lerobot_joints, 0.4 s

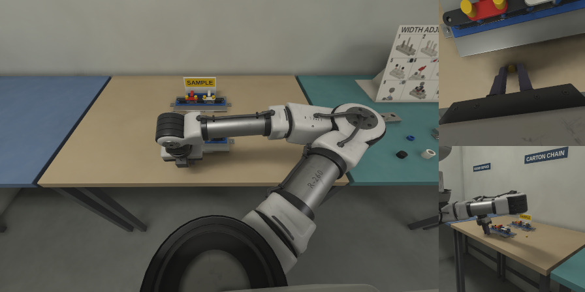R joints 56 98 -86 144 81 -86 -90, 576 82 15, 28 0 -96, -2 -100 0, 23. Torso joints 569. Camera 246 -5 504, 62 -4 -78, -6 -100 0
{"j1.pos": 56.0, "j2.pos": 97.7, "j3.pos": -86.2, "j4.pos": 144.3, "j5.pos": 81.3, "j6.pos": -85.8, "j7.pos": -89.6, "grip.pos": 21, "t1.pos": 569.2}

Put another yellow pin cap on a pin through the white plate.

{"j1.pos": 56.0, "j2.pos": 97.8, "j3.pos": -85.7, "j4.pos": 144.2, "j5.pos": 81.8, "j6.pos": -86.0, "j7.pos": -89.7, "grip.pos": 0, "t1.pos": 569.3}
